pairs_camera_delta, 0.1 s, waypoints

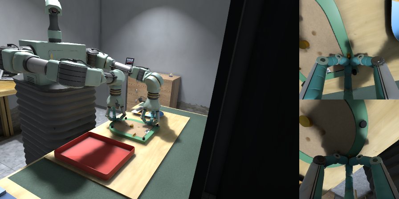R -193 116 970, -8 95 30, -98 -14 17, 2, tips 0 -12 133, 6 5 132, -7 4 132. L 5 135 959, -8 95 30, 22 -28 94, 1, tips 0 10 133, 8 -4 132, -3 -6 132. Base. Camera 443, 8 -95 -30

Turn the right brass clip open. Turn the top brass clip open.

R: position x=-1 y=+1 z=+1 rotation rx=+0.0 ry=+0.4 rz=+0.5 grip=+7 thumb thumb_x=+0 thumb_y=-3 thumb_z=+0 index index_x=+3 index_y=+3 index_z=+0 middle middle_x=-3 middle_y=+3 middle_z=+0 | L: position x=+2 y=+2 z=+1 rotation rx=-0.4 ry=+0.4 rz=+0.2 grip=-1 thumb thumb_x=+0 thumb_y=-12 thumb_z=-10 index index_x=-16 index_y=+9 index_z=-14 middle middle_x=+10 middle_y=+12 middle_z=-11 | base forward=+0 left=+0 turn_left=+0.0
